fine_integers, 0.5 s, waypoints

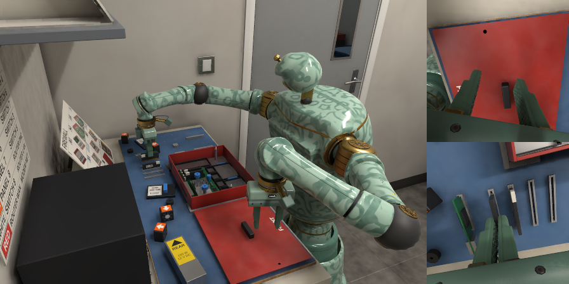R 623 -275 72, 0 0 -100, -1 100 0, 4. L 423 303 128, 0 0 -100, 94 -33 0, 44. Base. Camera 788 854 703, -32 -83 -46, -93 36 1
62348,-27522,7215,162,-31367,17,365,42321,30282,12777,25602,18200,-54,4365,0,0,0

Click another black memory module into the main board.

55546,-20768,11534,155,-31352,28,29,42346,30316,12804,25594,18209,-68,4365,2,-8,4
